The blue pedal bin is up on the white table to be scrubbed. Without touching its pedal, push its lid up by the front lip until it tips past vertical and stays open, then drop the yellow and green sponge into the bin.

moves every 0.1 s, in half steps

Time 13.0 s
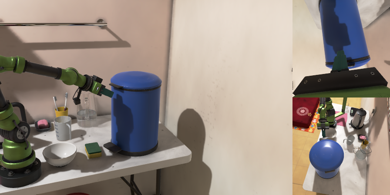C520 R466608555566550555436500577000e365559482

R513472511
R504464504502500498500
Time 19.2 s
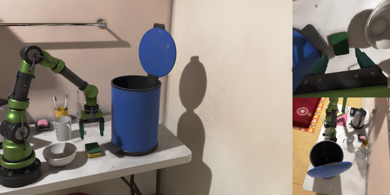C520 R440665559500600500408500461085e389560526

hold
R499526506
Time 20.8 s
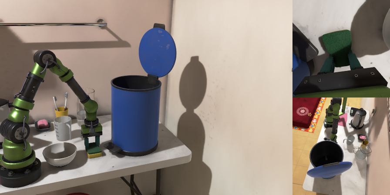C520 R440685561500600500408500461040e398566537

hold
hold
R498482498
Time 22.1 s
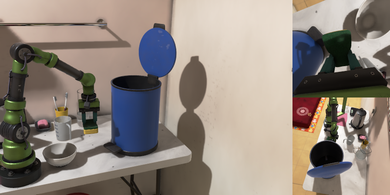C520 R437651560500600500404500472040e383557519

R500494500500502500500
hold
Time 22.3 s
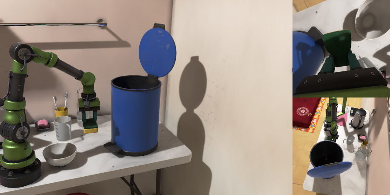C520 R437651560500600500404500472040e383557518

hold
R500472500498506500500
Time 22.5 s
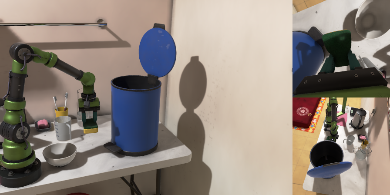C520 R437651560500600500404500473040e383557518

R500442500498514500500
R502414502502520498500
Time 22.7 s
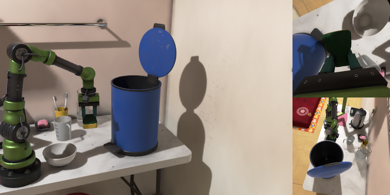C520 R437643560501600500402500479040e382556516

R506398503504524496500
R511388505505528491500
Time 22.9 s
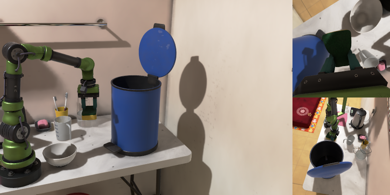C520 R438631561503600501401503488040e379556512

R513388507507530489500
R517390508511530489500
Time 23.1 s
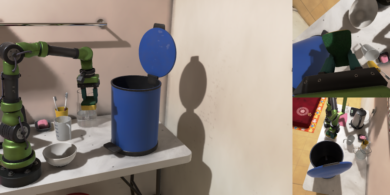C520 R440619562508600504400508500040e377555509

R521390512511532491500
R530390513513532489500
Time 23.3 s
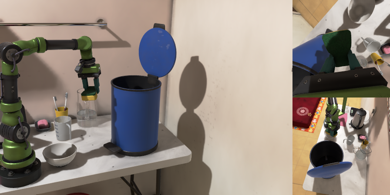C520 R442607563512599507401511512040e377555508

R536394516513532489500
R544398519515532488500
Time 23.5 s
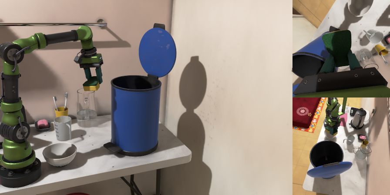C520 R445598564516598510403514521040e377555509

R555402522515534490500
R569412527515532490500
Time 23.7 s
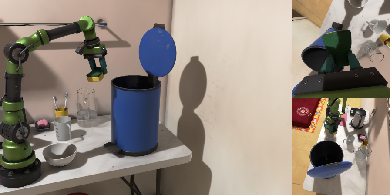C520 R450587566521597513407515534040e380556513

R582428534515530492500
R595454538515530492500
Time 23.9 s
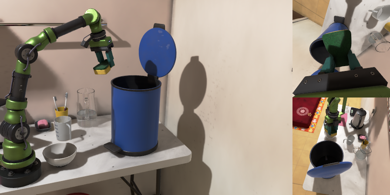C520 R461578571526595517414515548040e386558521

R603482541515530494500
R605516539514528497500
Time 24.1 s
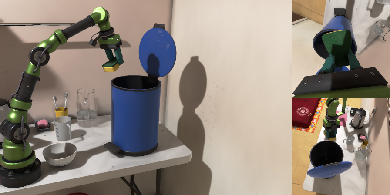C520 R472577575529594519420514558040e395562529

R601544538512524499500
R588568533510522501500
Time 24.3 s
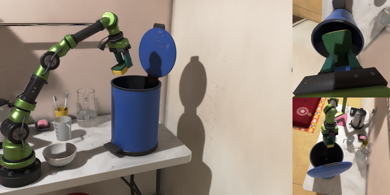C520 R479580578531593519424512564040e404567534

R573584528508522503500
R557590522506518503500
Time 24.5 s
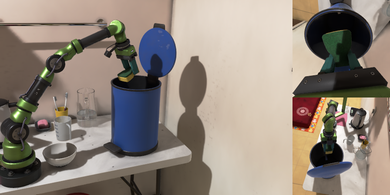C520 R488591582531593520430508571040e409571536

R542590516506514501500
R527572511504510502500
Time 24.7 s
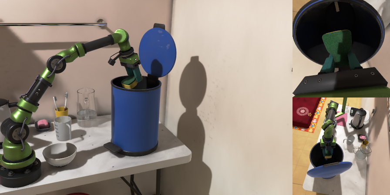C520 R492600583531593520434506575040e409572537

R515550506502508502500
R506528501
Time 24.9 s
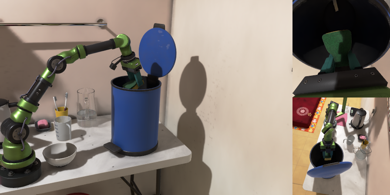C520 R493605584531593520436505576040e409572538

R502510500
hold
hold
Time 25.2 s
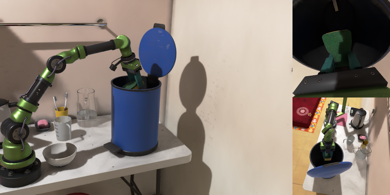C520 R493605584531593520436505576040e409572538

R500500500500500500540
R500500500500500500540
R500500500500500500540
R500500500500500500540
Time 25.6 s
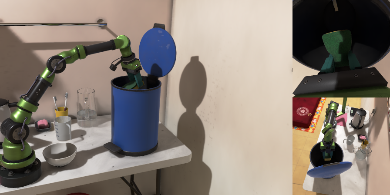C520 R493605584531593520436505576044e409572538

R500500500500500500540
R500500500500500500534
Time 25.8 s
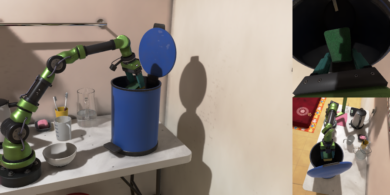C520 R493605584531593520436505576067e409572538

hold
hold
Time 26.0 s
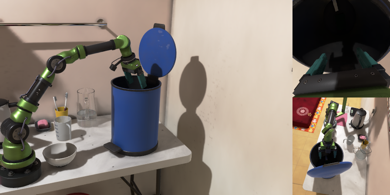C520 R493605584531593520436505576094e409572538

R500496498
R491476495
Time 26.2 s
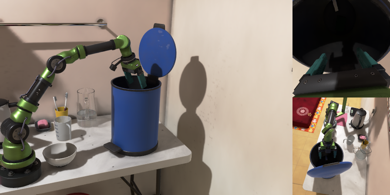C520 R493605584531593520436505576094e409572538

R481450488
R463428478
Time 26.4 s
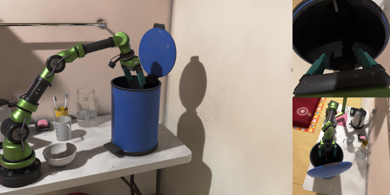C520 R491600583531593520436505576094e408571537

R450418469
R438422462
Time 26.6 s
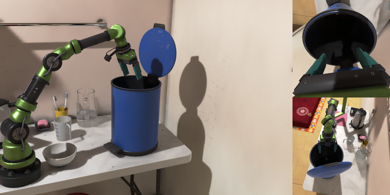C520 R488593580531593520436505576094e405568534

R429434457
R427448454500500500500
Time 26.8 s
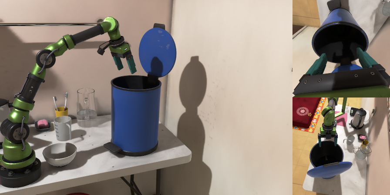C520 R479584574531593520436505576094e399564530

R429462455
R444478466
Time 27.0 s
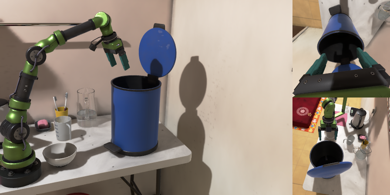C520 R473580571532593520436505576094e392560524

R461488476
R479496488
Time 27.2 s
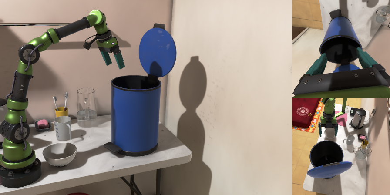C520 R467578567532593520436505576094e388558521

hold
hold
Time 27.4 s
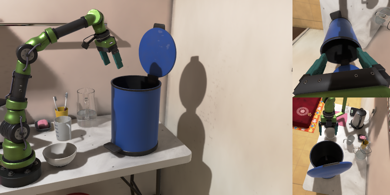C520 R466577566531593520436505576094e387558520

hold
hold
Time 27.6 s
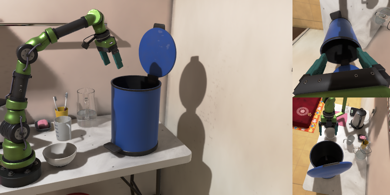C520 R466578566531593520436505576094e387558520

hold
hold
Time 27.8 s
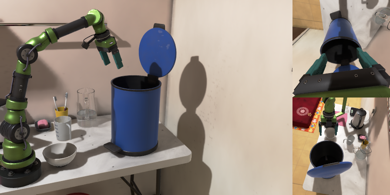C520 R466578566531593520436505576094e387558520

hold
hold
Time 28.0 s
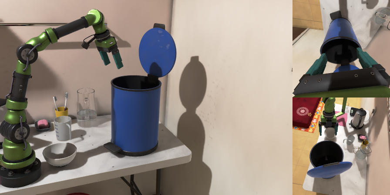C520 R466578566531593520436505576094e387558520

done
